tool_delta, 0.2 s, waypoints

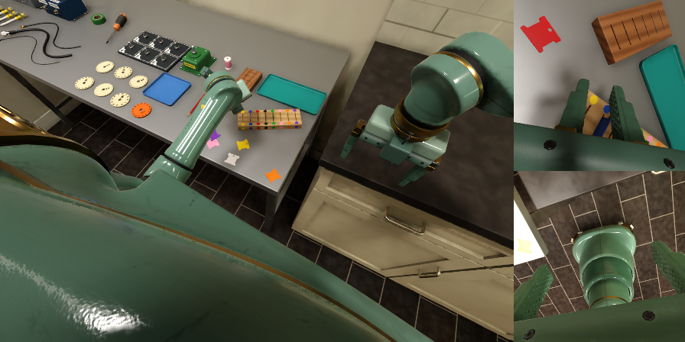R 237 387 222, 0 100 0, 85 0 -53, 110. L -69 529 543, 5 77 64, 86 -36 37, 24. Camera 606, 0 88 47, 100 0 0

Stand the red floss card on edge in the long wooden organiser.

R500499500 L545464532486511427500
